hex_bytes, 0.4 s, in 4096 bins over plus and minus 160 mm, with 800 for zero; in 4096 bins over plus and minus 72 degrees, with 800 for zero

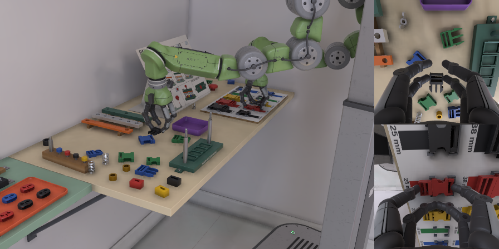R 317 629 1849, 2 100 5, -88 -1 47, 59, tips 18 -39 146, 18 37 146, -18 5 139, -18 -5 139. L -71 578 1440, 6 99 13, 86 1 -50, 18, tips 18 18 146, 18 -17 146, -18 -22 148, -18 22 147. Base. Camera 657, 1 37 93, 100 -4 0

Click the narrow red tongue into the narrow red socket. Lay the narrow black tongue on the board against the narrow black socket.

7FC7FC7FF800800800A5B7FE7F78118008318228008238148007E7816D508AA8467B88039A7D6F8008008008008008008008217F28007DC7FF800800800
